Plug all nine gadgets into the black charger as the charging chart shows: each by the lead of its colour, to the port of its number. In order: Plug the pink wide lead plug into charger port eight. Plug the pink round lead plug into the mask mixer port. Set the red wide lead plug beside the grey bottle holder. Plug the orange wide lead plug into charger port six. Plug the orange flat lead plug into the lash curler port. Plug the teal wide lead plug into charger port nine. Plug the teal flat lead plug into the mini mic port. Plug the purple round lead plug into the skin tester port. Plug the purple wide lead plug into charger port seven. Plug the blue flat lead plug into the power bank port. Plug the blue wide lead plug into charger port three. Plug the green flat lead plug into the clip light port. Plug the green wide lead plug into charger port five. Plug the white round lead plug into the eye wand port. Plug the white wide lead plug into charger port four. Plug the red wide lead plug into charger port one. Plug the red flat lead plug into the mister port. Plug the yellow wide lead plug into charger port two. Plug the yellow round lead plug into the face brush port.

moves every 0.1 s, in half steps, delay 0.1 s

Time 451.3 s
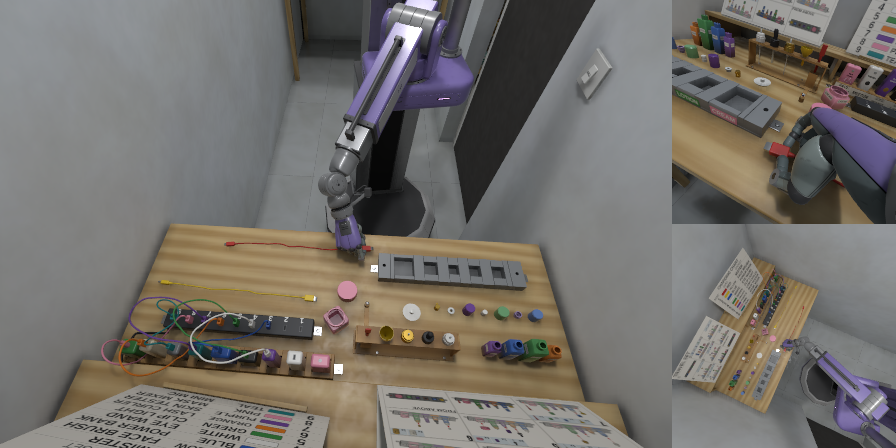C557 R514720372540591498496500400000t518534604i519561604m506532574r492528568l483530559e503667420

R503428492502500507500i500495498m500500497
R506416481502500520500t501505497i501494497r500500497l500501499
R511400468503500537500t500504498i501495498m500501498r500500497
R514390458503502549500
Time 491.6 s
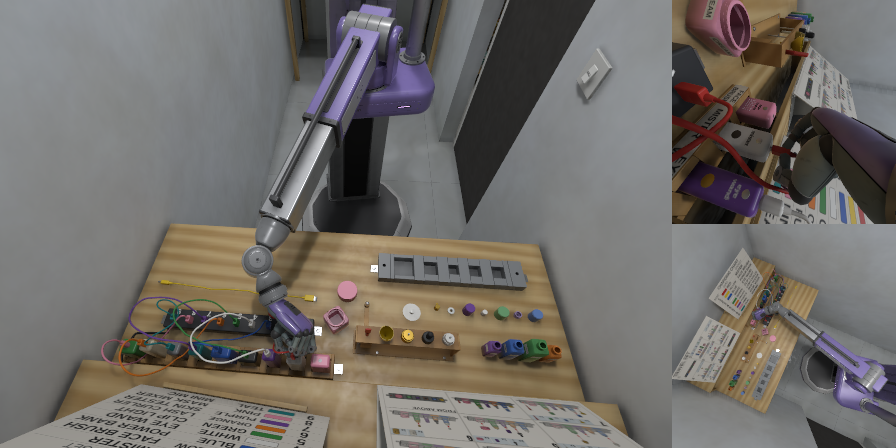C557 R467692288481553417596495474000t516538603i519556603m507532570r492529564l483531556e459658357

R499512497500502500500
hold
hold
hold
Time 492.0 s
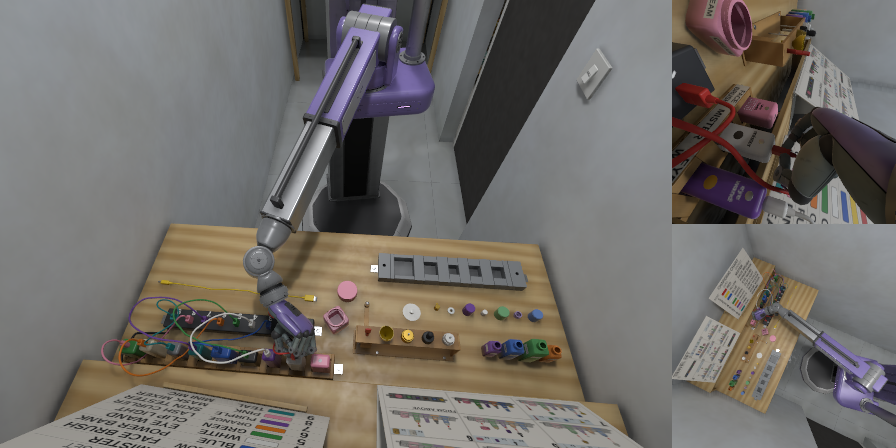C557 R467693288480553418596494473000t516538603i519556603m507532570r492529564l483531556e459659357

R498504499
R500498500
R500496500
R499494502t504522484r499500499
Rt503516489i503486489m500500503r499500503l501500503
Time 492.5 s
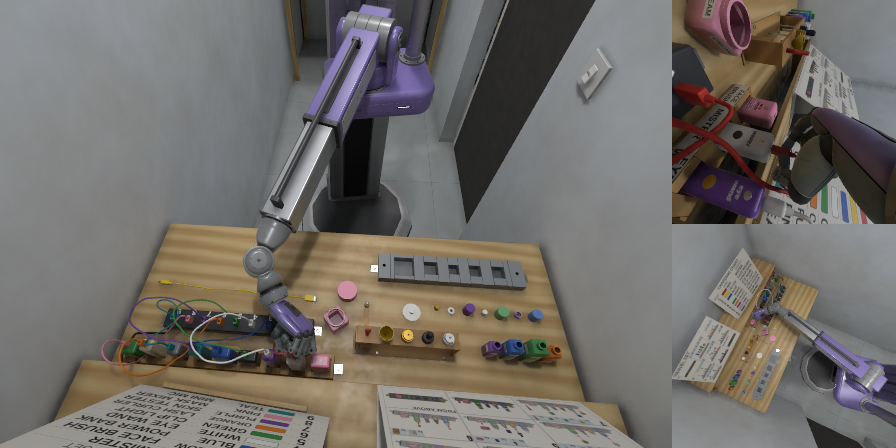C557 R467693288480554418596494473000t517538604i519556603m507532570r492529564l483531556e459659357

Rt501503497i500499498m500501506r499501509l501499507
Rt500494502i498509502m500503514l500501509
Rt499492500i498510502m500502509l499502511
Rt500490501i499509502r500501503l499502508
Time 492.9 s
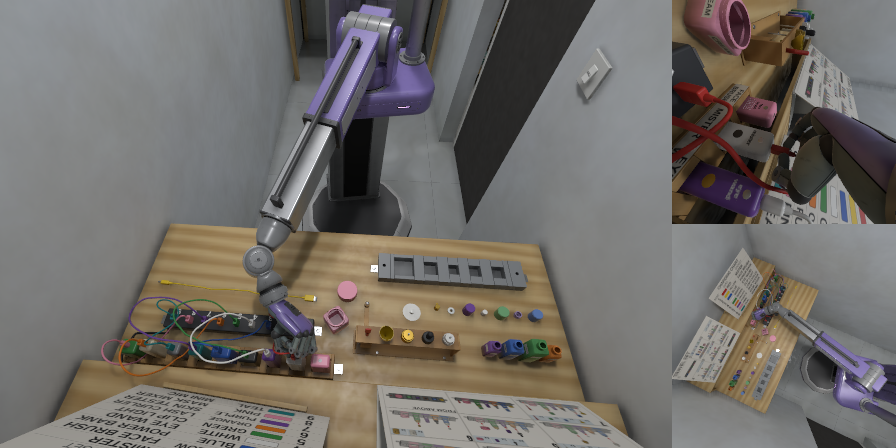C557 R467692288480553418596494473000t517536604i519560604m507534579r492530572l483531564e459658357

Rt500495500i499504501m500501503r500501503
Rt501499500i500501500r500501503
R501496503i500499500m500501503r500501503
R502488507m500501503
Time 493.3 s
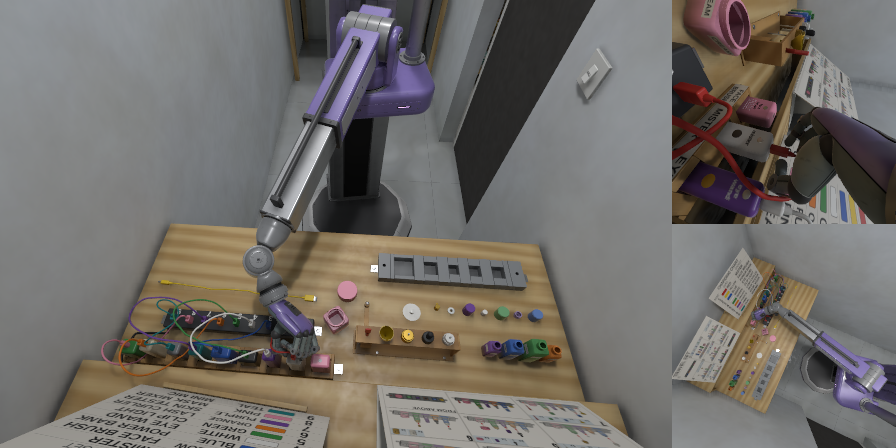C557 R467692288480553418596494473006t517529604i518566605m507535584r492531577l482532570e459658357

R503476516
R506462525m499501502
R507454530
R504470520
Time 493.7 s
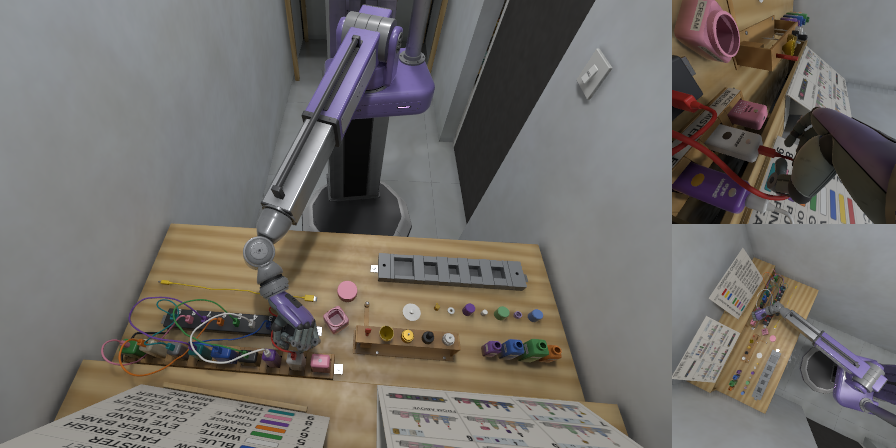C557 R468688291480553418596494473005t518530604i518566605m507536586r492531578l482532570e460654360

R502488507
hold
hold
R499498502
R500496506501500498500t500498500i500502500
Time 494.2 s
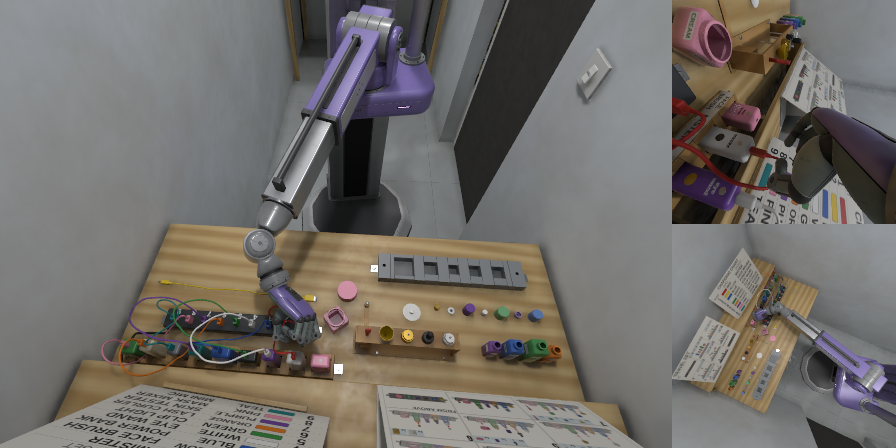C557 R468684293480553418596494473006t518530604i518566605m506536586r492531578l482532570e461651362

R503488524502504494500t500497500i500503500
R506480544505510491500
R509482562516520478500t500498500
R509488568525530464500
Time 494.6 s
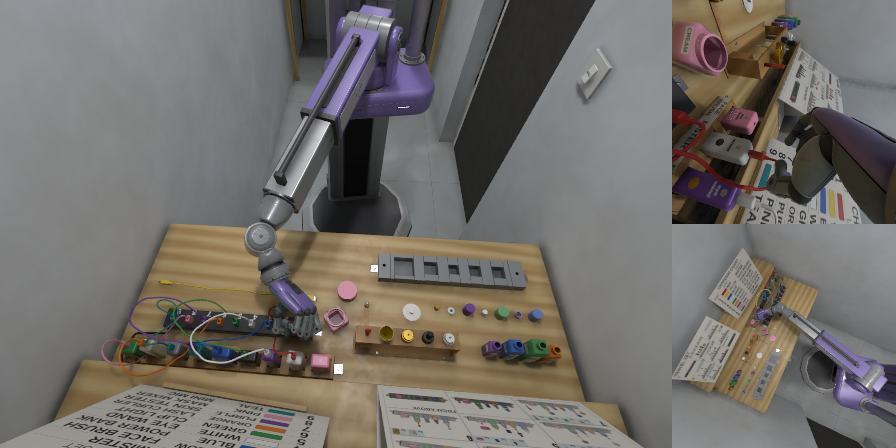C557 R469682298479556420595491469009t518528604i518568605m506536587r492531578l482532570e462649367

R508498564529536457500
R505506554531538458500
R503512547531538458500
R503516543529538457500
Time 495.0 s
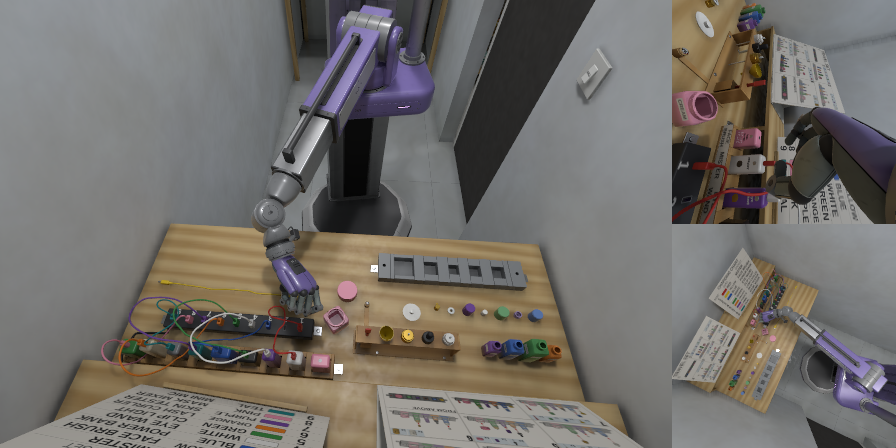C557 R470682310480574436582476447010t518527604i518569605m506536587r492531578l482532570e466645379

R501520540529538457500
R500522538529538457500
R501526536531538458500
R499530534531538458500
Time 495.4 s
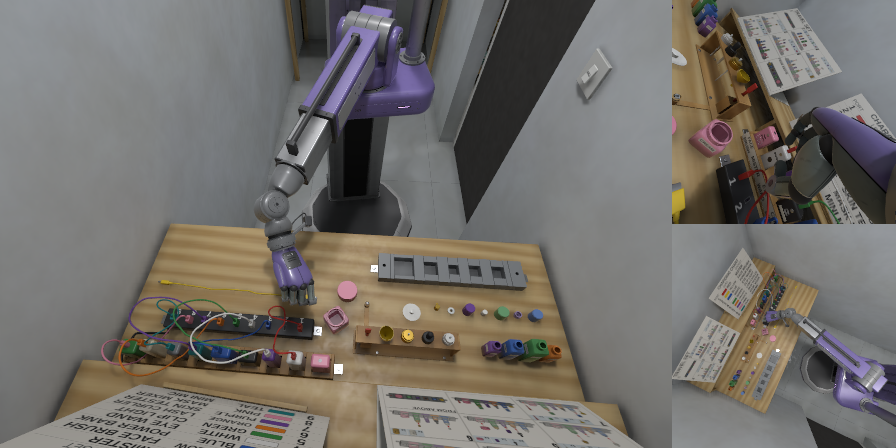C557 R471687321494592462549469419010t518527604i518569605m506536587r492531578l482532570e468645384

R497536533531538458500
R498540531529538457500
R498546531529538457500
R496556530530538460500
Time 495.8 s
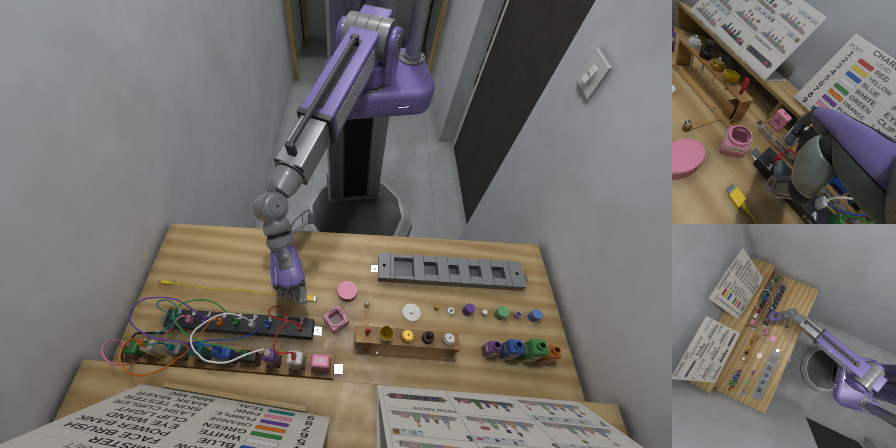C557 R472695329516597482515480403010t518527604i518569605m506536587r492531578l482532570e466648386

R497572527526532466500
R499584523520524473500
R499572515511514485500
R499552508
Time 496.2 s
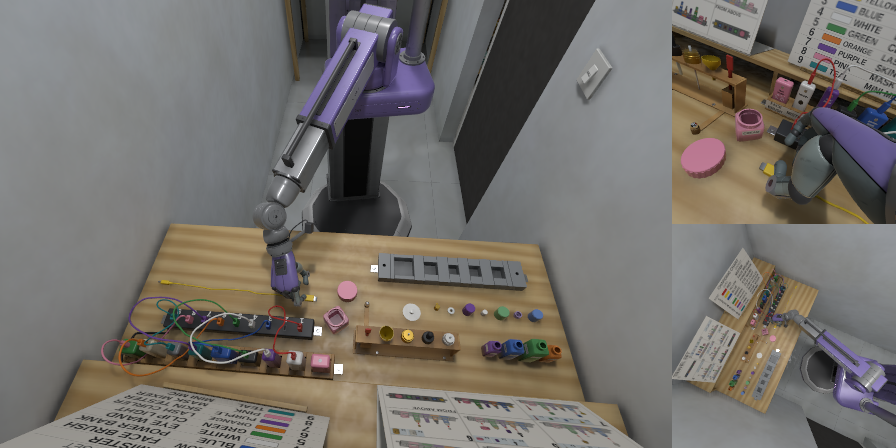C557 R472708334537593493490496401010t518527604i518569605m506536587r492531578l482532570e463660388

R501528504
R499508502
hold
hold
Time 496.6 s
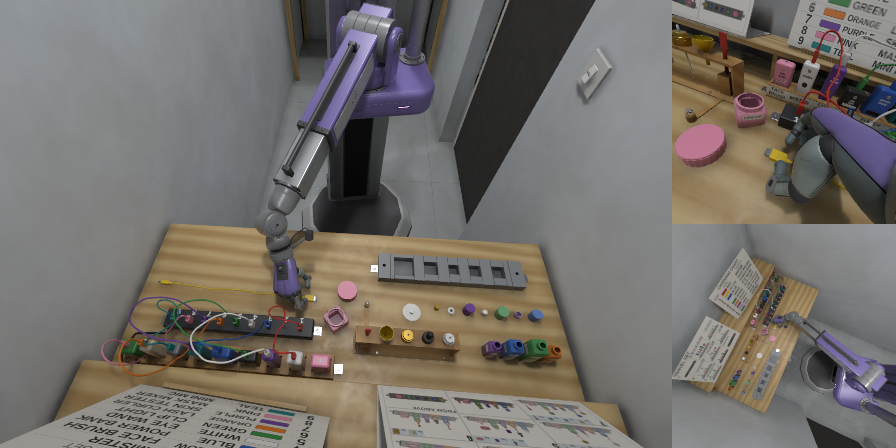C557 R472718336541591495486500401010t518527604i518569605m506536587r492531578l482532570e463666388

hold
R499508496
R499520491498500499500
R500524494
R501520498
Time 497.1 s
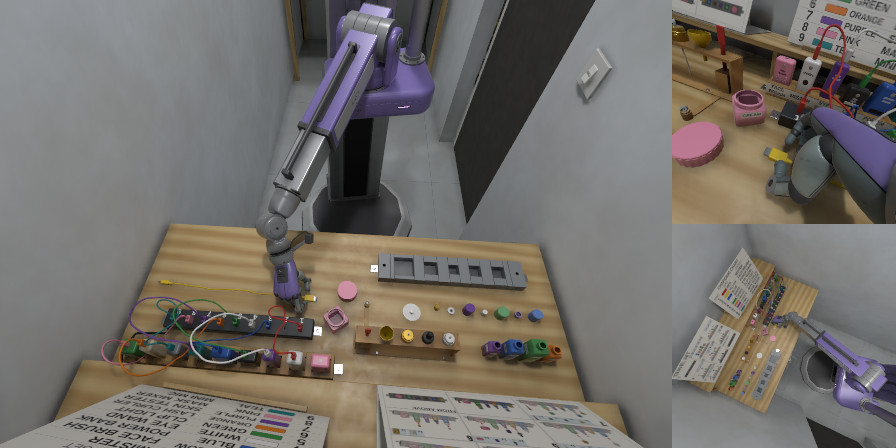C557 R472721335541591494486500401010t518527604i518569605m506536587r492531578l482532570e463668387

R500516500
R499512502
hold
Ri499501501
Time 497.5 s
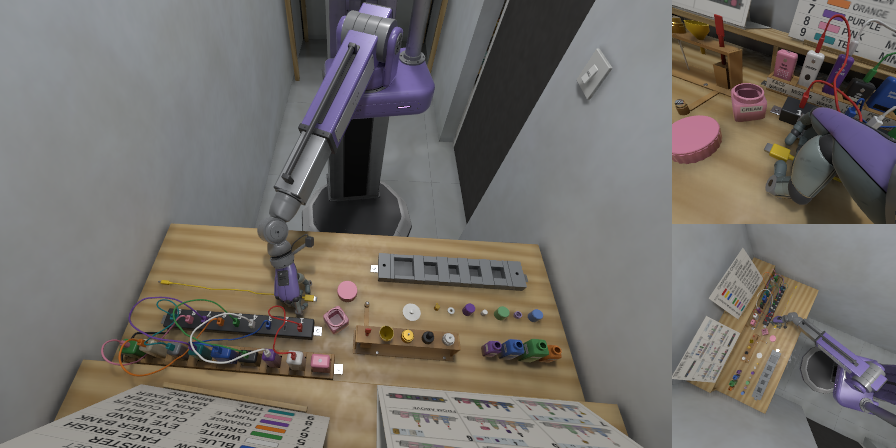C557 R472724334541591494486499401010t518527604i518569605m506536587r492531578l482532570e463671386

Rt500502500i499499500
Rt500505500i500496500
hold
Ri500496500
Ri500496500
Ri500496500
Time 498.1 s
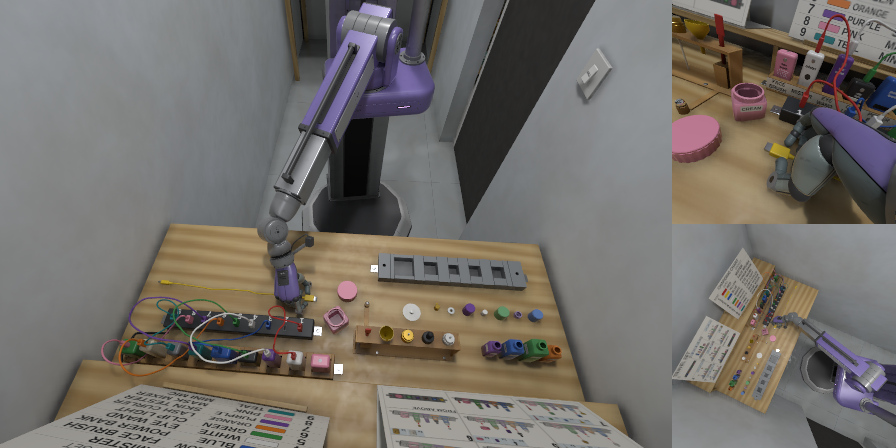C557 R472724335540591494486499401004t518531604i518565604m506536586r492531578l482532570e463671387

R500502500t499502500i500496500
Rt499503501i500496500
Rt499500500i500499500
Rt500502499i501497499m501499498r500499498l501500499
Rt500504497i501495497m501498496r500499496l501499496
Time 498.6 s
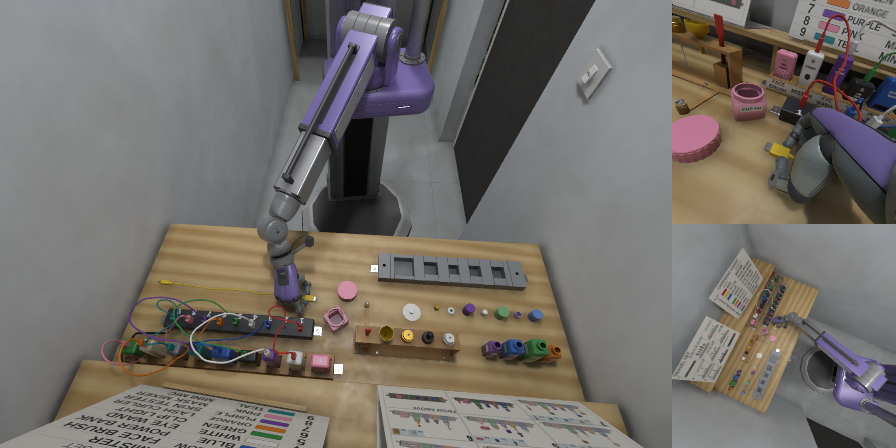C557 R472724335541591494486500401001t518532604i518562605m506536586r492531578l482532570e463671386

Rt500505498l502499496
Rt500506498i501493497m500498496r500499496l502499496
Rm500498496r500499496l502500496
Rm500498496r500499496l501499496
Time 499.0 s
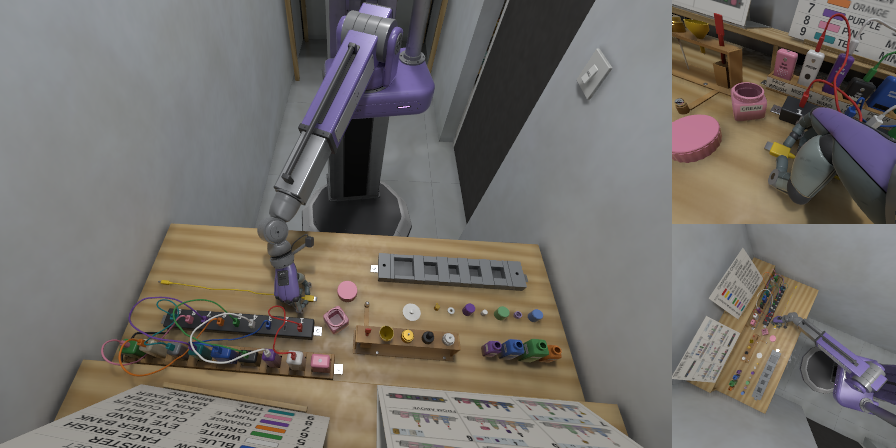C557 R472724335541591494486500401000t518533603i519561604m507534582r492530575l483531566e463671386

Rm500499496r500499496l501499496
Rm500499496r500499496l500499496
R500500500t500507497i501492496m500499496r500499496
R500490500t500509495i502490494m500499496r500499496l500500498
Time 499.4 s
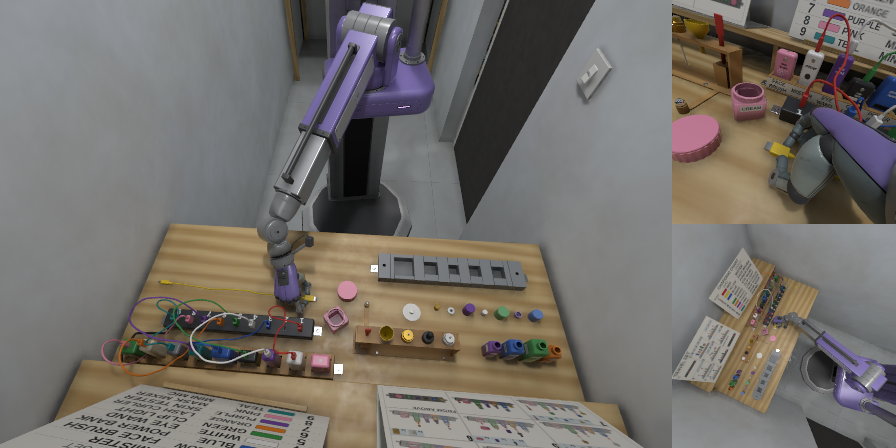C557 R472724335541591494486500401000t518534604i519561604m507532577r492529570l484530560e463671386

R500476500t500510495m500499496r500499496l500501498
R502460501t501509495i502491495m500500497r500500496
R501448503t500506497i501494498m500500497l500501498
R505436504501500504500t500505497i500495498m500501498r500500497
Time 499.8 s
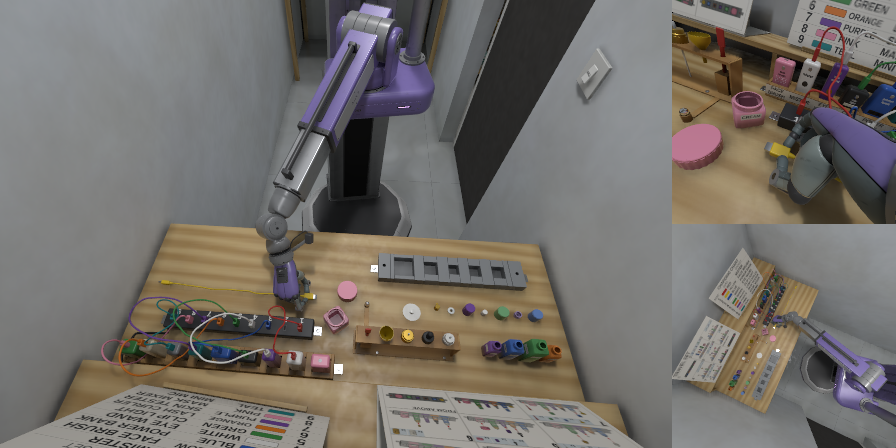C557 R472720334540591494486500401000t518534604i519560604m507531573r492528566l483531557e463667387

R511428506501500509500m500501498r500501497l501500500
R528414511503498522500i501494497
R545404517505498535500i501493497
R558402523506500544500t501507496i502492496l500500501
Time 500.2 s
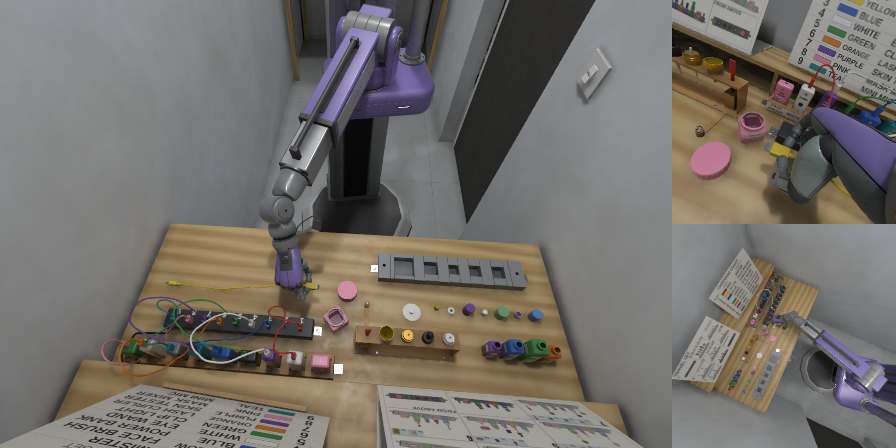C557 R475702336529596496487500401000t518534604i518561605m507532570r492529564l484531556e469653388

R565404526506500551500t501508496i502491495
R571408528506498552500t501509495i502490494
R570412525506498551500t501510495i502489494
R568418525508498547500t501511494
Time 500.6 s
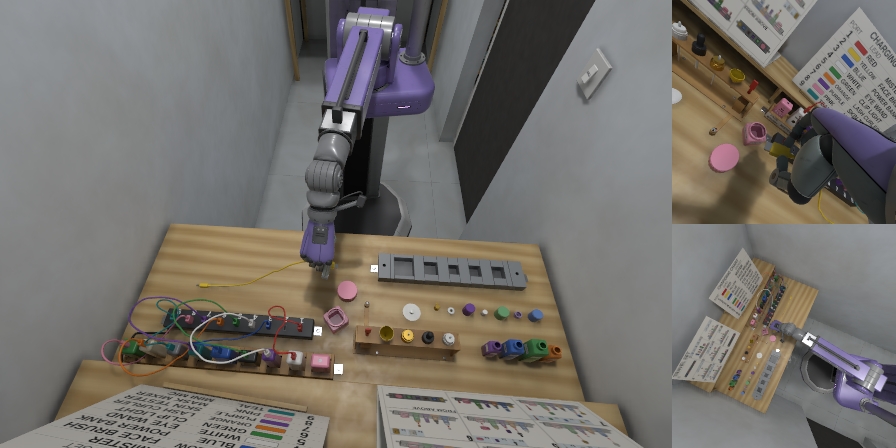C557 R488682342493600500488499401000t518534604i519561604m507532570r492529564l483531556e494632394

R568422525508500547500
R568430525506500544500
R568438525505498542500
R565444526506498540500
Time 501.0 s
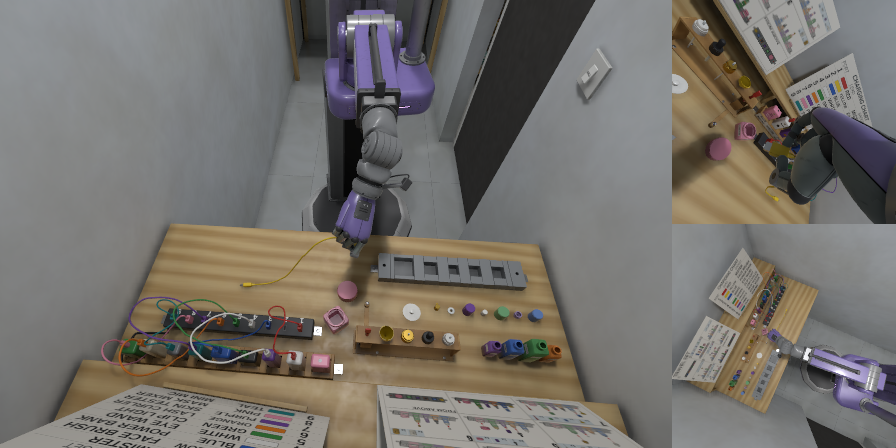C557 R501665348460592503488498401000t518534604i520561604m507533570r492529564l483531556e518620399

R563448525506500538500
R559452524507500536500
R554456522506500532500
R544462519506500527500
